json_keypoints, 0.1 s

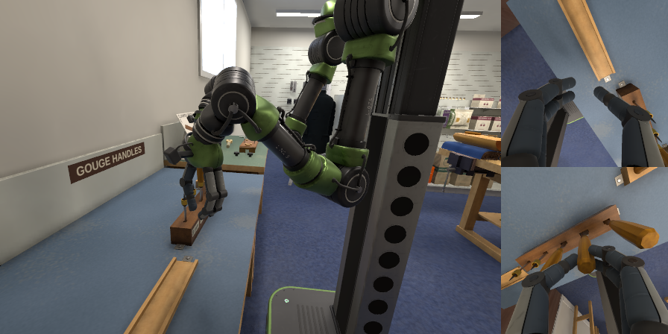R 509 -21 993, -1 -2 -100, -38 -92 2, 13, tips 0 -15 144, 12 14 146, -12 15 145. L 411 369 968, 5 7 -100, 83 -56 0, 27, tips 0 23 146, 12 -21 147, -12 -21 147. Base. Camera 272 802 1185, 8 -96 -28, -99 -10 4
{"right": {"points": [510.4, -19.1, 1112.7, 515.2, -5.7, 992.4, 502.7, -36.2, 993.0], "thumb": [0.0, -15.4, 143.6], "index": [11.5, 14.1, 145.8], "middle": [-11.5, 15.0, 145.5]}, "left": {"points": [405.0, 359.9, 1087.4, 430.5, 355.8, 967.9, 391.7, 381.9, 967.9], "thumb": [0.0, 22.6, 145.6], "index": [11.5, -21.1, 146.6], "middle": [-11.5, -21.4, 146.8]}, "base": [0.0, 0.0, 0.000]}

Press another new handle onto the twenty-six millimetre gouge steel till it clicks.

{"right": {"points": [509.5, -19.8, 1113.0, 511.9, -12.3, 992.9, 504.3, -30.8, 993.2], "thumb": [0.0, -4.4, 139.1], "index": [11.5, 4.1, 142.3], "middle": [-11.5, 5.5, 142.0]}, "left": {"points": [404.8, 359.8, 1087.4, 430.5, 355.7, 967.9, 391.4, 382.0, 967.9], "thumb": [0.0, 22.7, 145.6], "index": [11.5, -21.7, 146.6], "middle": [-11.5, -21.8, 146.7]}, "base": [0.0, -0.2, 0.000]}
